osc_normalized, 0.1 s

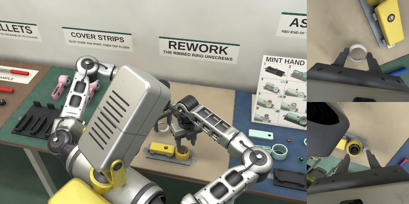R 397 -27 87, 0 0 -100, 86 -52 0, 50. L 444 125 50, 0 0 -100, -94 33 0, 56. Base. Camera -225 -417 1004, 55 48 -69, 63 -78 -4

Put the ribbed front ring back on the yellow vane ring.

[0.058, -0.121, 0.016, 0.000, -0.002, -0.092, 0.09, -0.041, -0.098, 0.053, 0.000, 0.000, 0.000, 0.09, 0.000, 0.000, 0.000]
